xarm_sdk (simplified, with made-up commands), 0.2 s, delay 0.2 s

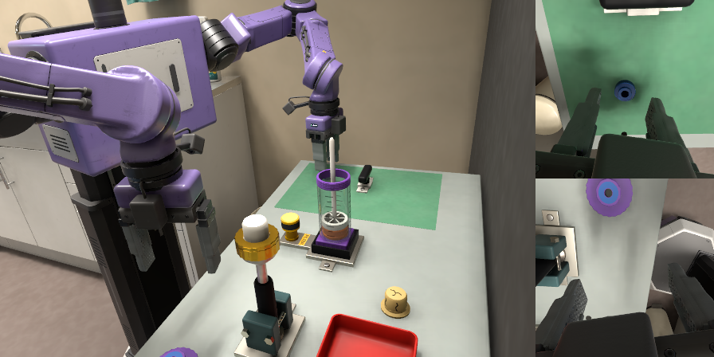R 422 -219 124, 0 0 -100, -89 -46 -1, 87. L 354 286 45, 1 0 -100, 2 -100 0, 49. Base. Camera 798 -452 436, -59 68 -44, 79 61 -11
right.set_servo_cartesian([422.5, -218.5, 124.1, -179.7, 0.1, -62.6])
right.set_gripper_position(783)
left.set_servo_cartesian([354.5, 286.1, 45.0, 180.0, -0.3, 0.9])
left.set_gripper_position(443)
base.move(0.0, 0.0, 0.0)

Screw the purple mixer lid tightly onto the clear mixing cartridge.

right.set_servo_cartesian([462.4, -288.8, 68.2, -180.0, 0.0, -76.9])
left.set_servo_cartesian([355.0, 286.0, 44.7, 180.1, -0.2, 0.9])
base.move(-0.2, 0.0, 0.0)
